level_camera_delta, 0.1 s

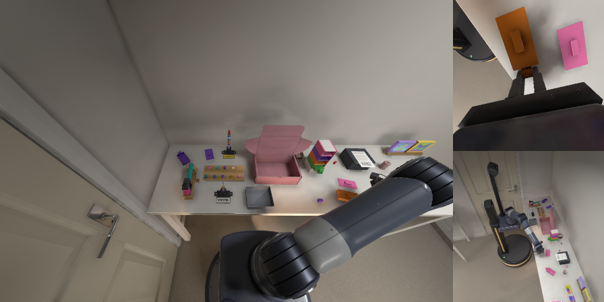R 658 704 308, -25 97 8, 29 0 96, 19. Base. Head 0 49. Camera 752, 0 75 66, 100 0 0

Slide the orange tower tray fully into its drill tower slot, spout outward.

R475478508500532500481 B500500500 E501500
